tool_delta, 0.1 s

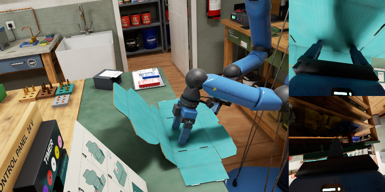R 220 606 908, -54 62 -57, 73 0 -69, 0. L 65 574 770, -32 95 -3, 11 0 -99, 90. Base. Camera 1493, -5 46 88, 99 11 0

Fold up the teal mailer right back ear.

R465497481500500500501 L505499510500501500501 B500500500
